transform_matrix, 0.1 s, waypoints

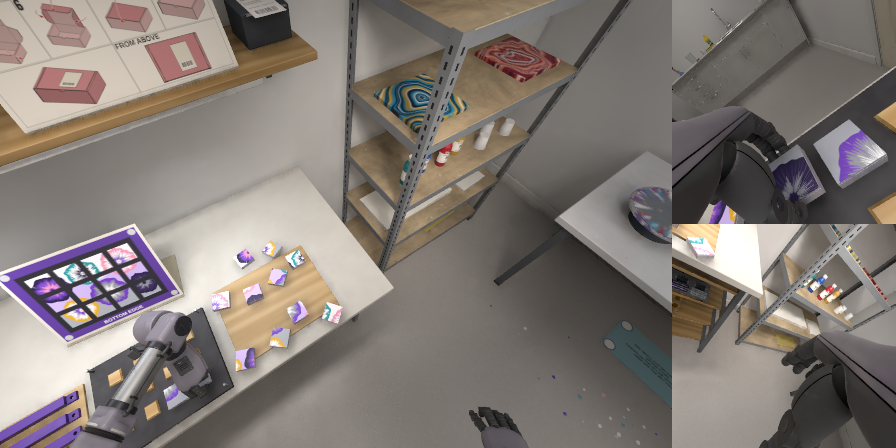R 213 -319 182, 0 -16 -99, 98 18 -3, 96, tips 15 -12 123, 26 105 124, 5 106 125, -16 106 122, -40 102 103. L 201 408 55, 0 0 -100, 71 71 0, 50, tips 15 -14 124, 23 -79 125, 5 -79 125, -12 -43 56, -28 -40 50. Base. Camera 228 14 956, 52 11 -85, 21 -98 0
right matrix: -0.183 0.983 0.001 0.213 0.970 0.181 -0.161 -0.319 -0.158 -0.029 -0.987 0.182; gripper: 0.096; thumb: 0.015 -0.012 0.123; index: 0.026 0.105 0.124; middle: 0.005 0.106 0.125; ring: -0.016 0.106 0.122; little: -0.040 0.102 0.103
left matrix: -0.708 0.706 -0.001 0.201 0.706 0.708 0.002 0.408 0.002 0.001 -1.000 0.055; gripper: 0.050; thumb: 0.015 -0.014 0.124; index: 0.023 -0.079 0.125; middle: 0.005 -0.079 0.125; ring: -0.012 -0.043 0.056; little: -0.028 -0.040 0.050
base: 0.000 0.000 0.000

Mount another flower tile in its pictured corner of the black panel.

right matrix: -0.181 0.983 -0.002 0.213 0.972 0.179 -0.153 -0.319 -0.150 -0.029 -0.988 0.182
left matrix: -0.710 0.704 -0.001 0.202 0.704 0.710 -0.003 0.406 -0.001 -0.002 -1.000 0.045; gripper: 0.035; thumb: 0.016 -0.030 0.122; index: 0.022 -0.071 0.125; middle: 0.005 -0.072 0.123; little: -0.027 -0.039 0.052
